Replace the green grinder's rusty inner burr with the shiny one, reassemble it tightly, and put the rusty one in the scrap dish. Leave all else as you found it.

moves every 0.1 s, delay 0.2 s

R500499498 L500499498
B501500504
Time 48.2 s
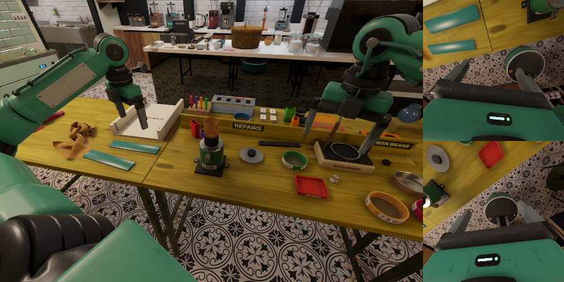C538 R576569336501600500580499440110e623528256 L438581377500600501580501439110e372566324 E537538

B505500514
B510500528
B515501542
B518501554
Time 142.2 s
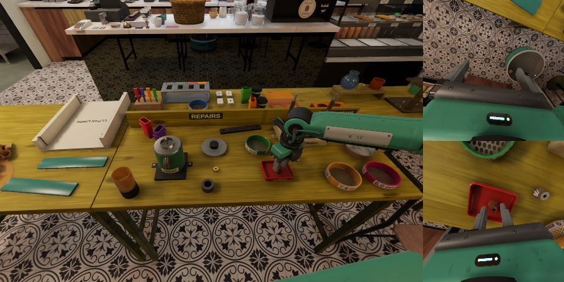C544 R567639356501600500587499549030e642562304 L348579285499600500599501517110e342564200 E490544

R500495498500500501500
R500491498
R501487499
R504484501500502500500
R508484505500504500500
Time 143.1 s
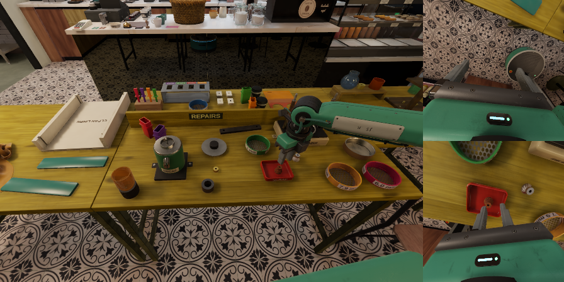C544 R571631359500600500590500543030e644560302 L348579285499600500599501517110e342564200 E490544

R534502523500512500500
R527505519500510500500
R519508512500507500500
R510511506500504500500
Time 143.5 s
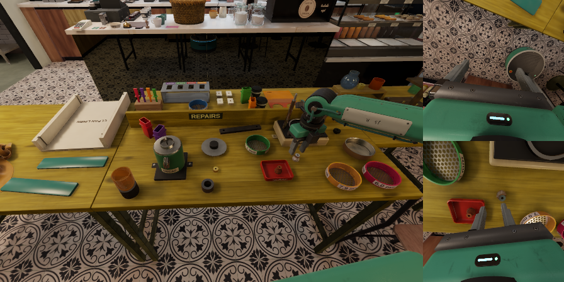C544 R586631369500600500597500526035e646560298 L348579285499600500599501517110e342564200 E490544

R504509502501502500500e499499502
R501505500
R500501499
hold
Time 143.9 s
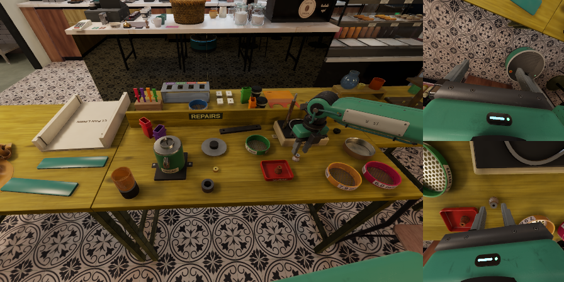C544 R590635371500600500598500520035e646561298 L348579285499600500599501517110e342564200 E490544

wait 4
R500499500
hold
hold
hold
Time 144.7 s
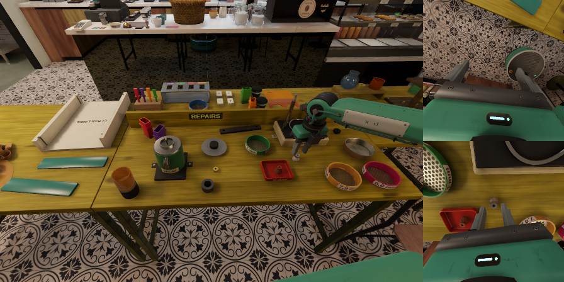C544 R590635371500600500598500520035e646561298 L348579285499600500599501517110e342564200 E490544

R500505499
R500511499
R501512499
R501510500
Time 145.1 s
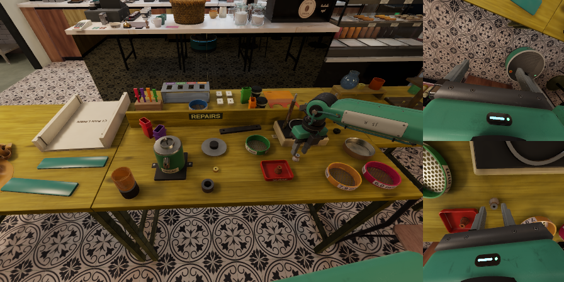C544 R589637372500600500598500520035e646561299 L348579285499600500599501517110e342564200 E490544

hold
R500501499
hold
R501499499500500500465
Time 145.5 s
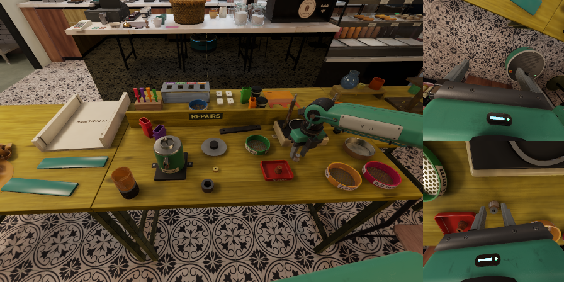C544 R589640372500600500598500520035e645562299 L348579285499600500599501517110e342564200 E490544

hold
hold
hold
hold
hold
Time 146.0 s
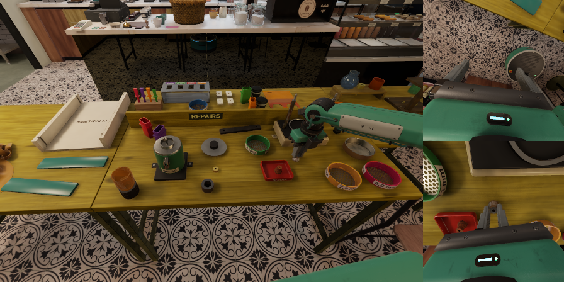C544 R590640372500600500598500520017e645562299 L348579285499600500599501517110e342564200 E490544

R500492499
R500482499
R500468499
R501456499500499499500
R501448499500498499500
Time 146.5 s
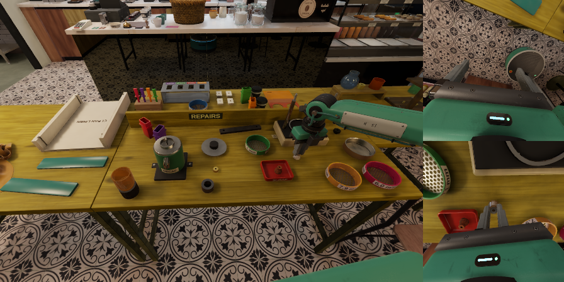C544 R589635372500600500598500520017e646561299 L348579285499600500599501517110e342564200 E490544

R499445499499497500500e501485498
R494446499500497500500e498484502
R488451499500497500500e495485506
R479460498
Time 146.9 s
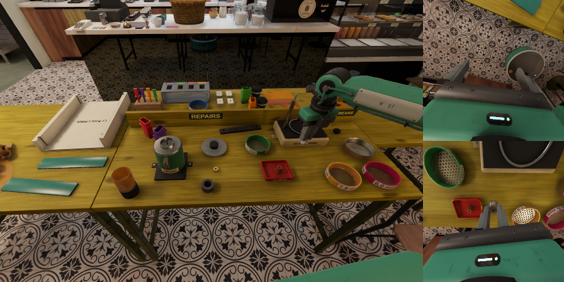C544 R589613372500600500597500523017e647556297 L348579285499600500599501517110e342564200 E490544

R470469498499498500500
R459481497500497500500
R451490496500497500500
R447496495500497500500
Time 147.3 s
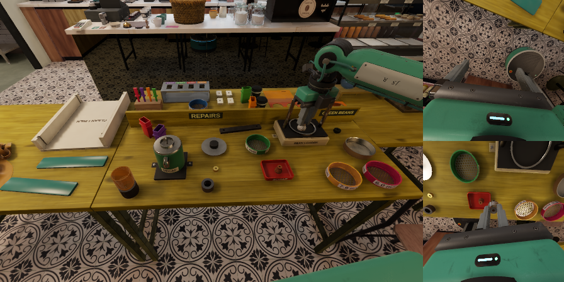C544 R578597371500600500596500527017e643550302 L348578285499600500599501517110e342564200 E490544

R445498496500497500500e472492529
R445499496500497501500
R445499496500497501500
R446500495500497501500
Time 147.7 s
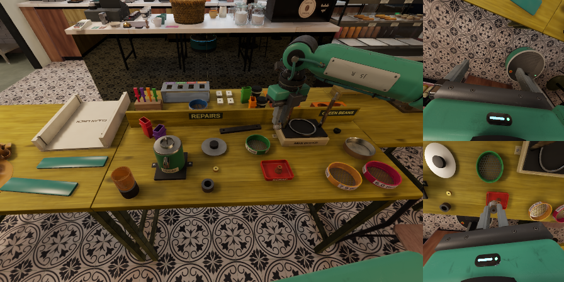C544 R555596370501600500595499531017e633547313 L348579285499600500599501517110e342564200 E490544

R445499496500497500500
R445499496500497500500e458494526
R445499496500497501500e457492523
R446499495500497501500
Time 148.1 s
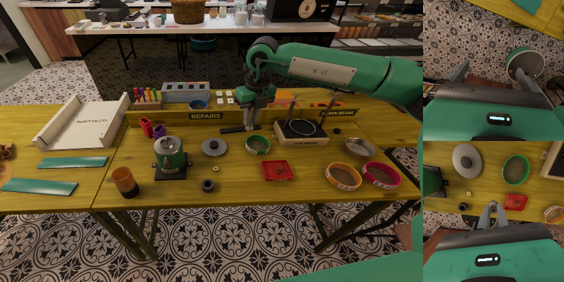C544 R531596368501600499594499535017e617546326 L348579285499600500599501517110e342564200 E490544

R446499496500497500500
R446499496501497500500
R446499496501497501500
R446499496500497501500
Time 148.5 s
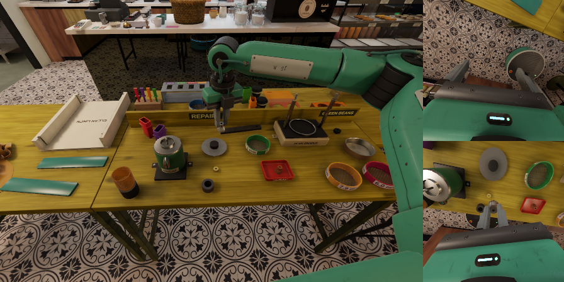C544 R507596367501600499592499539017e598543335 L348579285499600500599501517110e342564200 E490544

R446499496500497501500
R447499496
R449500496500498501500e450498503
R456502496500498500500
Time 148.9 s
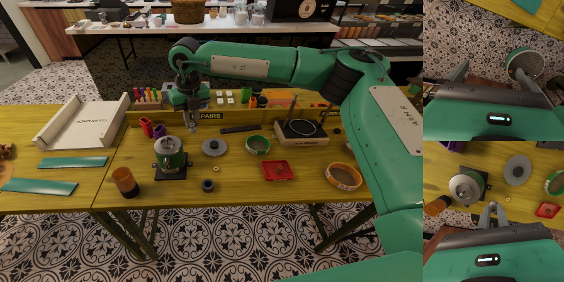C544 R483596366500600500590500543017e576543340 L348579285499600500599501517110e342564200 E490544

R465503497501498500500
R478505498
R489507499
R496506499
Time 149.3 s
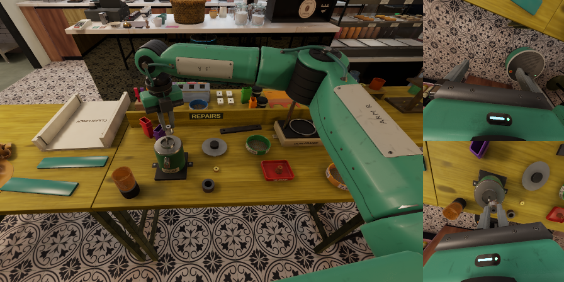C544 R465597365501600500589499546017e558543341 L348579285499600500599500517110e343564200 E490544

hold
hold
hold
hold
hold
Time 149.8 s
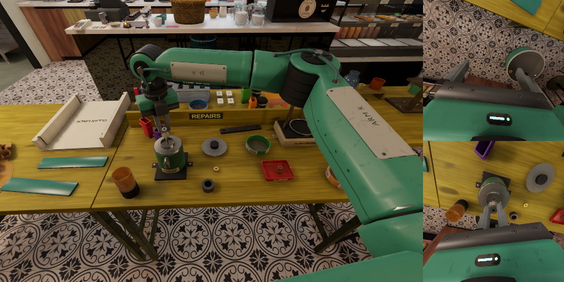C544 R463600365500600500589499546017e554544341 L348579285499600500599501517110e342564200 E490544

hold
R502499499
R503499499
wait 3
R500500499
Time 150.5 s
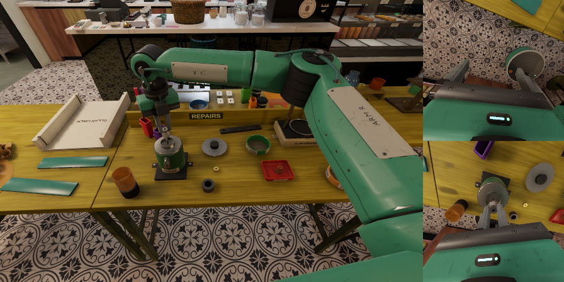C544 R464600365500600500589499546017e555544341 L348579285499600500599501517110e342564200 E490544

R500502499
R500504499
R501504499500500501500
R501504499
R501504499
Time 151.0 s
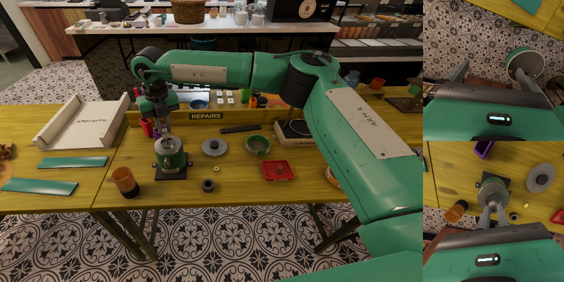C544 R463601365500600500589500546017e554545341 L348579285499600500599501517110e342564200 E490544

R501504499
R501504499
R501505499
R501505500
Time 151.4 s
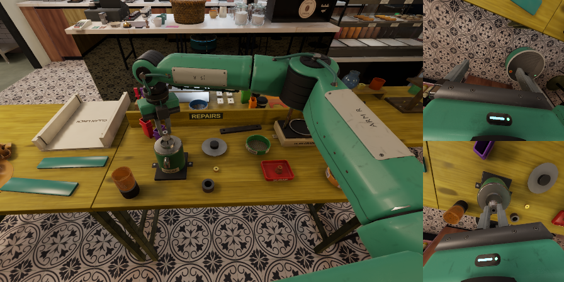C544 R463603365500600500589500546017e555546341 L348579285499600500599501517110e342564200 E490544

R501499499
hold
hold
hold
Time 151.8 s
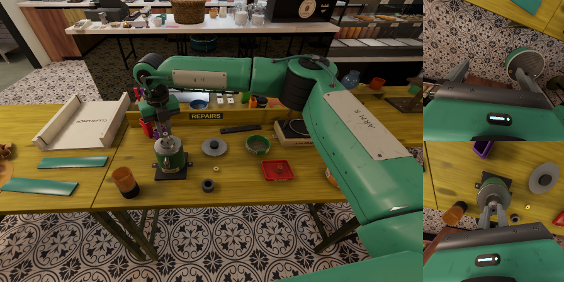C544 R463604365500600500589500546017e554547342 L348579285499600500599501517110e342564200 E490544

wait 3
R501500500
R501502500
R501504500
R501505499500500500500
R501505499
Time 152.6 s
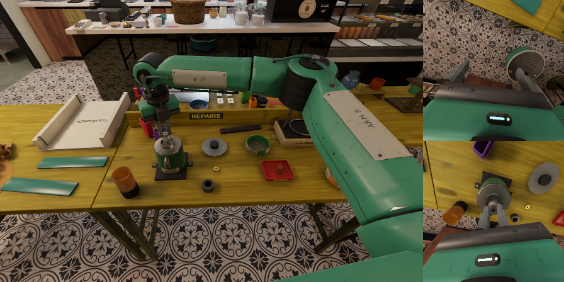C544 R463605365500600500589500546017e554547342 L348579285499600500599501517110e342564200 E490544

R501504499
R501504499
R501504499
R501504499
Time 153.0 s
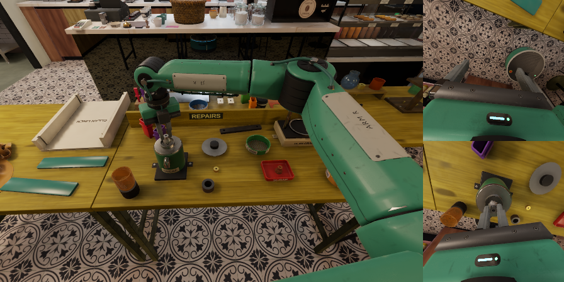C544 R463607365500600500589500546017e554549342 L348579285499600500599501517110e342564200 E490544

R501504500
R501504500
R501504499
R501503499
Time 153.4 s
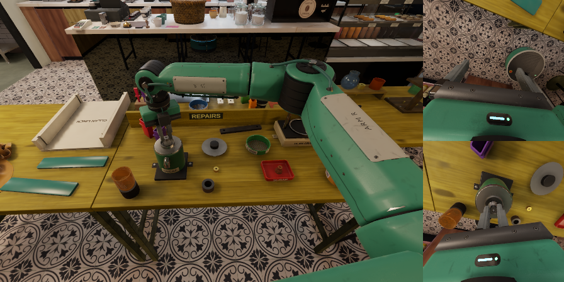C544 R463609365500600500589500546017e554550342 L348579285499600500599501517110e342564200 E490544

hold
R501502500
hold
R501499499
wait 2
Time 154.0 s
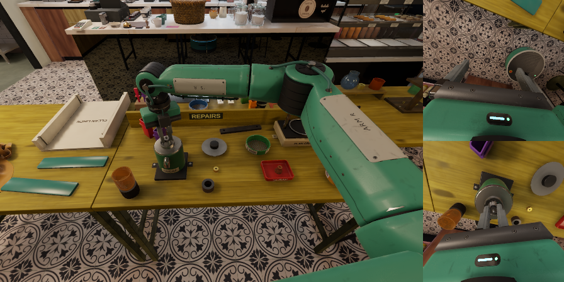C544 R463610365500600500589500546017e554550342 L348579285499600500599501517110e342564200 E490544

hold
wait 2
R501499500500500500514
hold
hold
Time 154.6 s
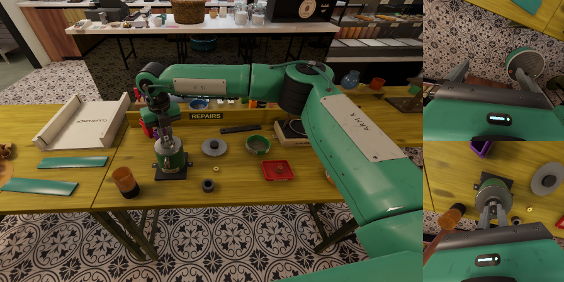C544 R463610365500600500589500546017e554550342 L348579285499600500599501517110e342564200 E490544

hold
hold
R501495499
R501490499
R501486499
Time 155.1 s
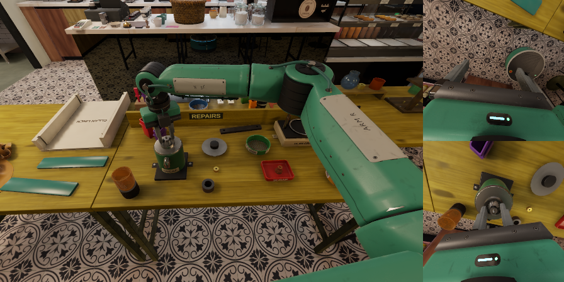C544 R463610365500600500589500546031e554550342 L348579285499600500599501517110e342564200 E490544

R502485499
R507485498500499500500
R514487497500498500500
R527490496500497500500
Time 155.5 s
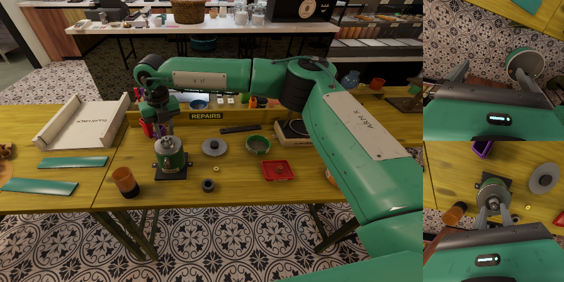C544 R463605365500600500589500546031e554548342 L348579285499600500599501517110e342564200 E490544

R539493494500496500504
R548495493500496500500
R551497492500495500500
R550501491500494500500
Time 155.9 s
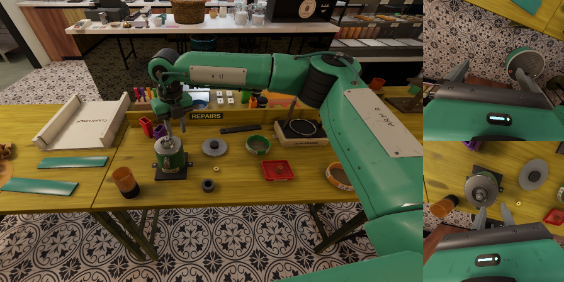C544 R473602363500600500587500549035e565546342 L349579285500600500599500517110e343564200 E490544

R548505492500494500500
R541513493500495500500e538505492
R534521494500495500500
R525531495500495500500
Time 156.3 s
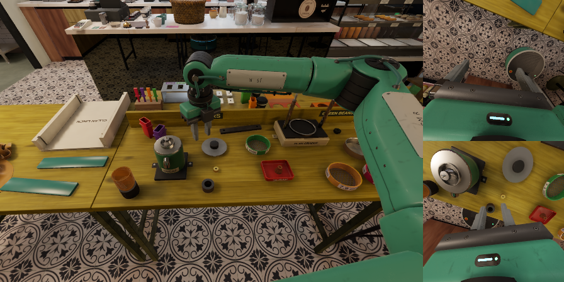C544 R496603360500600500582500557035e586547339 L348579285499600500599500517110e342564200 E490544

R518539496499495500500
R511544498500495500500
R505547499500495500500
R502543498500495500500
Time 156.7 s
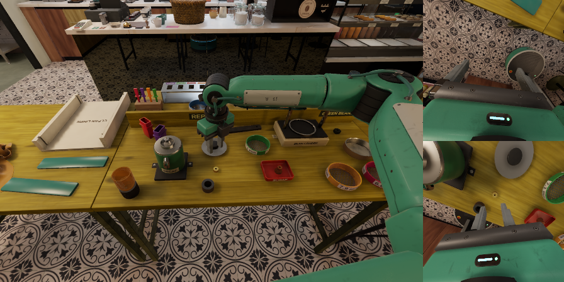C544 R506618358500600500578501563035e597553337 L348579285499600500599500517110e342564200 E490544

R501536498500496500500
R501526499
R501519499500499500500e496508501
R501511499e497503501
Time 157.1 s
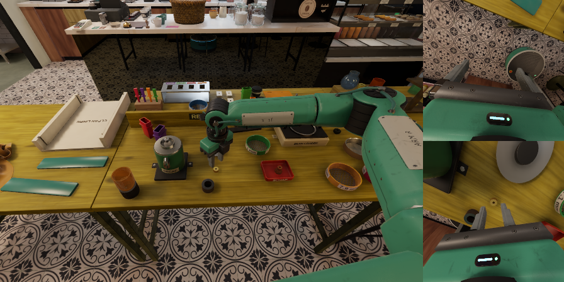C544 R507635358500600500573500568035e597563337 L348579285499600500599501517110e342564200 E490544

R501504500
R501500500
hold
hold
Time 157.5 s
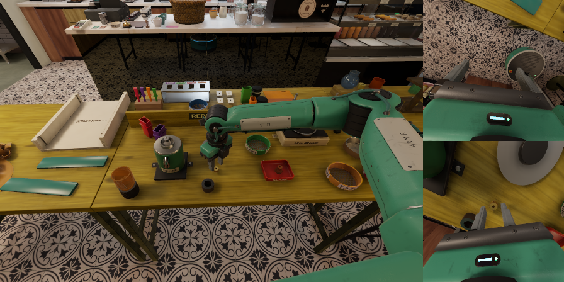C544 R507639358500600499573500568035e596564337 L348579285499600500599500517110e342564200 E490544

R501505499
R501511499501500500500
R501512499
R501510499
R501505499
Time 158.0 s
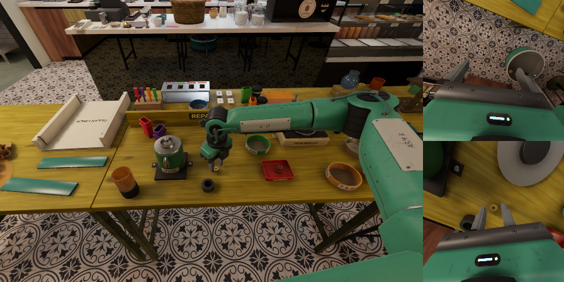C544 R507642358500600500573500568035e596565337 L348579285499600500599501517110e342564200 E490544

R501501499
hold
R501499499500500501465
hold
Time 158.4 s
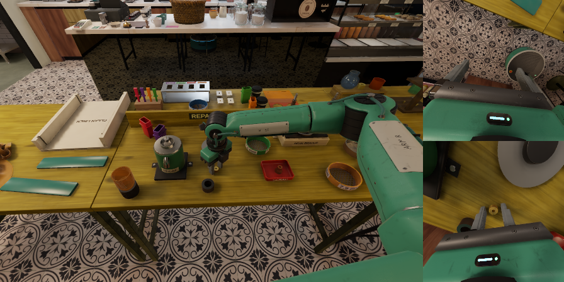C544 R507645358500600500573500568035e595567337 L348579285499600500599501517110e342564200 E490544

hold
hold
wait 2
R501492500
R501483500500499500500
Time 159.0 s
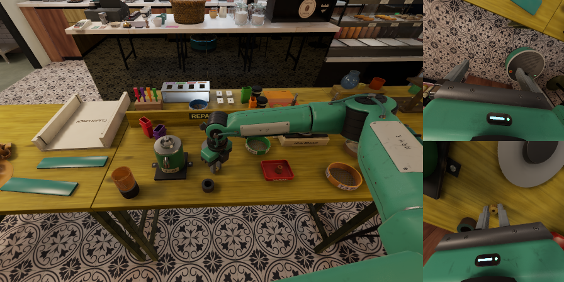C544 R507645358500600500573500568020e596567337 L348579285499600500599501517110e342564200 E490544

R501470499500498500500
R501460499500497500500
R501453499500496500500
R501450499500495500500
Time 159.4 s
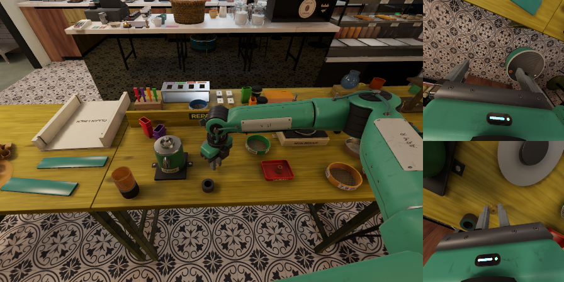C544 R507638358500600500572500569020e597564337 L348579285499600500599501517110e342564200 E490544

R498450500500495500500e497473500
R494452501500494499500
R486458502500495499500
R479466502500495500500
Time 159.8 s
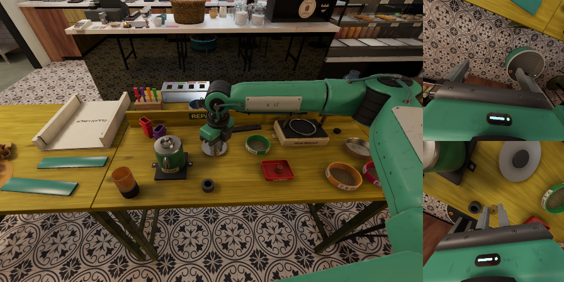C544 R506617358499600500567500574020e598553336 L348579285499600500599501517110e342564200 E490544

R471475504500495501500
R464483505500495500500
R457491506500495500500
R453496507501495500500
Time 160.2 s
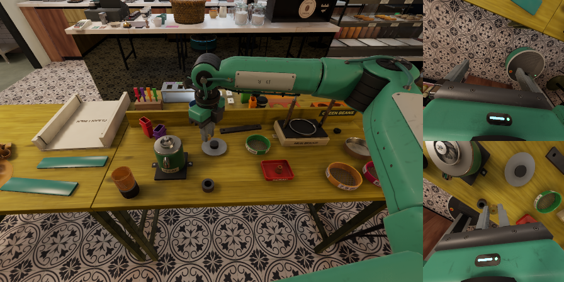C544 R497602359500600500561500579020e589546339 L348579285499600500599501517110e342564200 E490544

R453500507501495501500
R456501506500496501500
R464502504500497501500
R472504503501497501500
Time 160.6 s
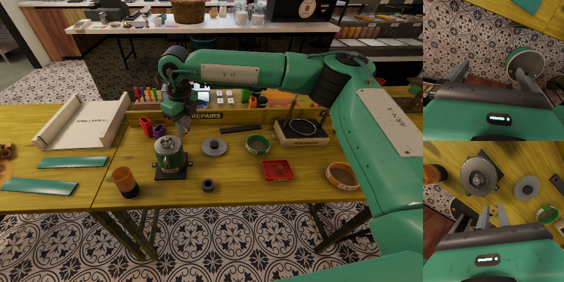C544 R477600362500600500555500584020e569546342 L348579285499600500599501517110e342564200 E490544

R483506502
R491508501500499500500
R497506500
hold
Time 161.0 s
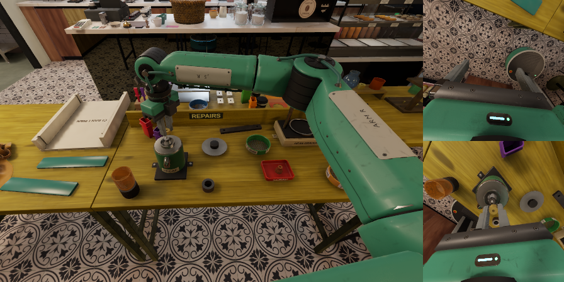C544 R465602364500600500552500586020e556547342 L348579285499600500599501517110e342564200 E490544

hold
hold
hold
R501501499
R501503499
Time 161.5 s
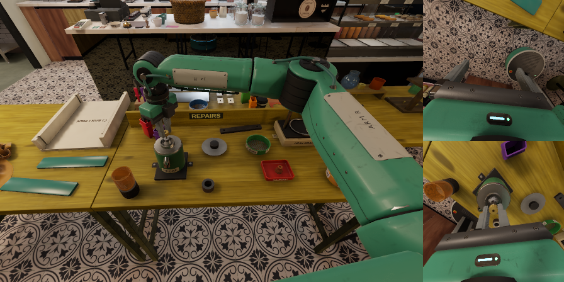C544 R463604365500600500551500586020e555548342 L348579285499600500599501517110e342564200 E490544

R501504499
R501504499
R501505499
R501505499e497500500
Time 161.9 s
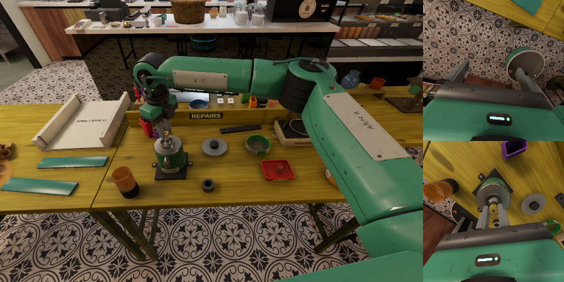C544 R463605364500600500551500586020e555549342 L348579285499600500599501517110e342564200 E490544

R501504499
R501501500
hold
hold
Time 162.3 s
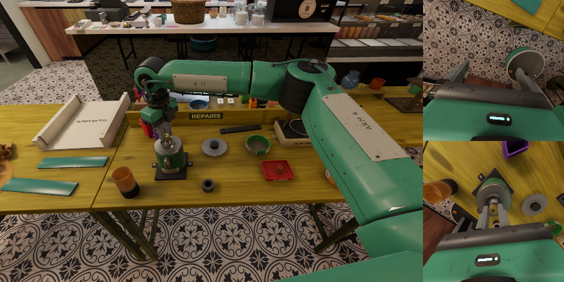C544 R463607364500600500551500586020e555549342 L348579285499600500599501517110e342564200 E490544

R501501500501510500500
R501502500500529500500
R501502500500543500500
R501502500500548499500
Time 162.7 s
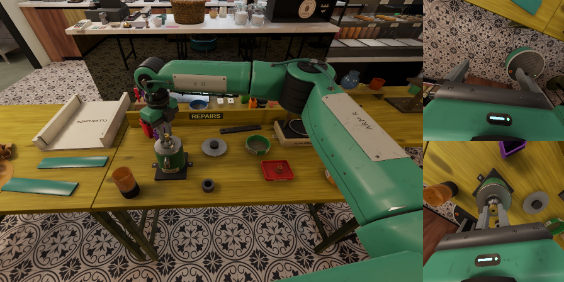C544 R463607365500600500560500580020e554549342 L348579285499600500599501517110e342564200 E490544

R501501500500548499500
R501502500500548499500
R501502499500548499500
R501502499499549499500
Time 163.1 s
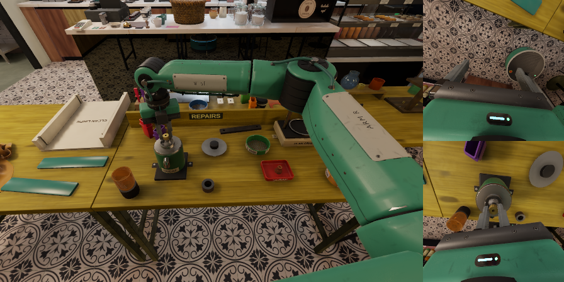C544 R463607365500600500597500523020e554548342 L348579285499600500599501517110e342564200 E490544

R500501499499549499500
R500501499499548499500
R500502499499548499500
R500502499499548499500
